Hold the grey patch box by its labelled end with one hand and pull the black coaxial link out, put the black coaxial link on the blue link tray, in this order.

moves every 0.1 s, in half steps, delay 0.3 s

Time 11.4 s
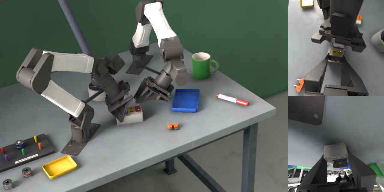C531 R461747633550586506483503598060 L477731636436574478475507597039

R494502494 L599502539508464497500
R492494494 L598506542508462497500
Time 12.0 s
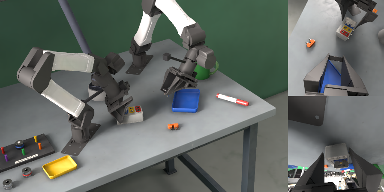C531 R460747633550587505483503599075 L505732646448577464445502583039

R477414495 L556522533504476499500
R480428497 L540520522504482499500
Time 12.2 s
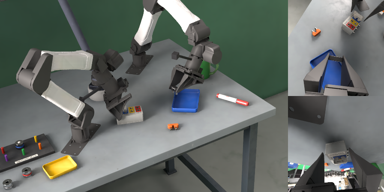C531 R459742633550587506483503599075 L513733650454579460435500576039

R483448495 L524516515
R490472495 L513510506501494497500
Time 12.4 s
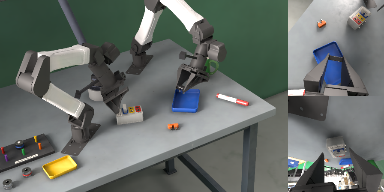C531 R457734633549587506483503599075 L519735654458580458428499570039

hold
hold
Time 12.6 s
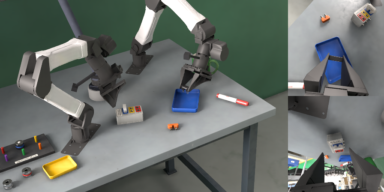C531 R455728633549587506483503599075 L523737656460581456425499566039

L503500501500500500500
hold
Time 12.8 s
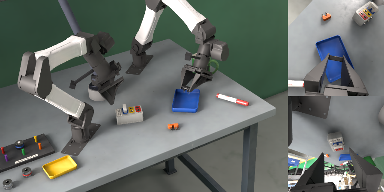C531 R454726633549587506483503599075 L523738656461581456424499565039

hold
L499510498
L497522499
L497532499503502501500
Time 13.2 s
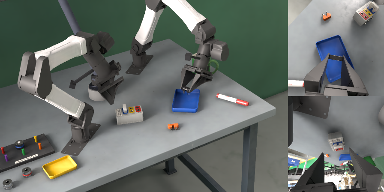C531 R454726633549587506483503599075 L524738656461581456424499565039

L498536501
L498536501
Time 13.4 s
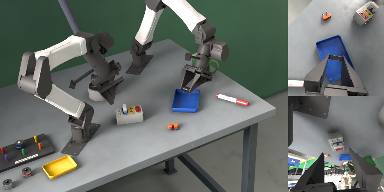C531 R454726633549587506483503599075 L524738656461581456424499565039

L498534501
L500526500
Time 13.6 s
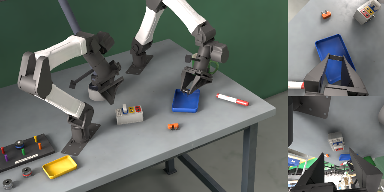C531 R454726633549587506483503599075 L523741656461581457424498565039

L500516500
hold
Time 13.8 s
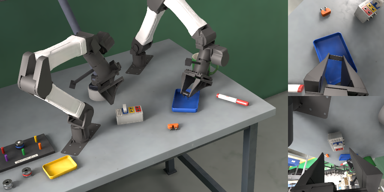C531 R454726633549587506483503598075 L523744656460581457424497565039

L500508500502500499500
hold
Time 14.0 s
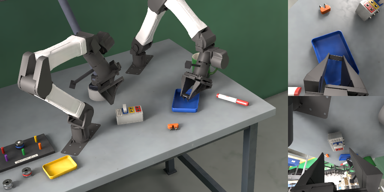C531 R454726633549587506483503599075 L523747656460581457424497565039

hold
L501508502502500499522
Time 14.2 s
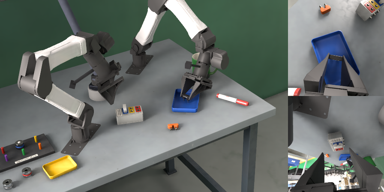C531 R454726633549587506483503599075 L523747656460581457424498565039

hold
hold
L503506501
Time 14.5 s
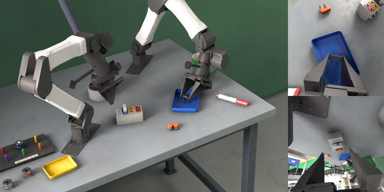C531 R454726633549587506483503599075 L523747656460581457424498565039

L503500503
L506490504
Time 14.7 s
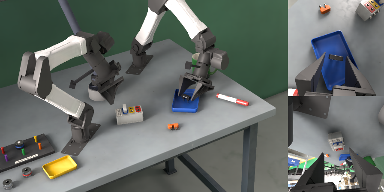C531 R454726633549587506483503599075 L523747656460581457424498565061

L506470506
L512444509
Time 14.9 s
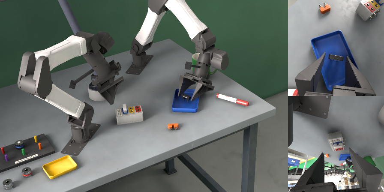C531 R454726633549587506483503599075 L523747656460581457424497565061

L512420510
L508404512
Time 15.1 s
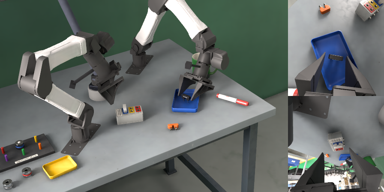C531 R454726633549587506483503599075 L523746656460581457424497565061

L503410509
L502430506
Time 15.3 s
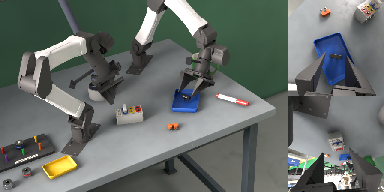C531 R454726633549587506483503599075 L524740657460581457424497565061

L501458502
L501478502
